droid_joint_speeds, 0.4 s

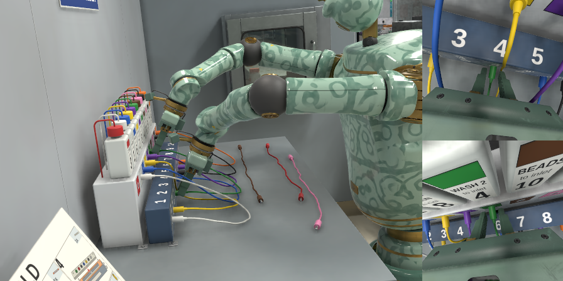R joints 122 24 -119 77 -106 60 -140, 704 -152 142, 51 8 -86, 1 -100 -9, 26. L joints 110 -1 -116 73 -126 71 -118, 634 -33 48, 49 -1 -87, -2 -100 0, 26. Torso joints 236. Base. Camera 562 1211 504, -2 -97 -25, -99 4 -9

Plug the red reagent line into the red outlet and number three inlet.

[0.05, 0.03, 0.00, 0.07, -0.01, 0.03, 0.02, 0.76, 0.05, 0.02, 0.01, 0.07, 0.00, 0.03, 0.03, 0.76, 0.000, -0.001, 0.000, 0.000]
